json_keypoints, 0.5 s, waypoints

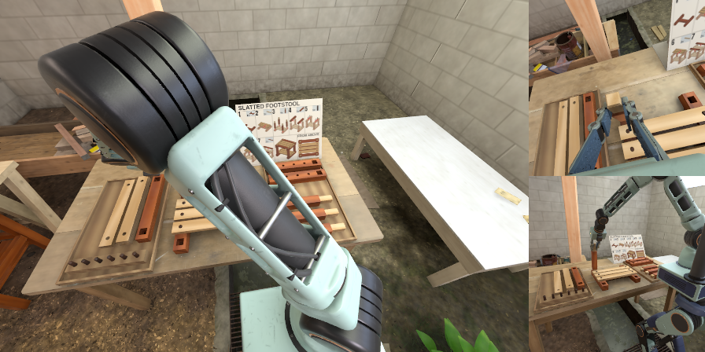R 536 382 954, 61 0 -79, 0 -100 0, 23. Base. Camera -5 122 1458, 65 -10 -75, -15 -99 0
{"arm": {"points": [462.2, 381.3, 1048.5, 535.6, 403.4, 953.7, 535.7, 360.2, 953.5]}, "base": [0.0, 0.0, 0.000]}

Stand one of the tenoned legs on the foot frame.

{"arm": {"points": [461.7, 380.4, 1018.7, 533.8, 390.1, 922.7, 533.8, 370.0, 922.8]}}
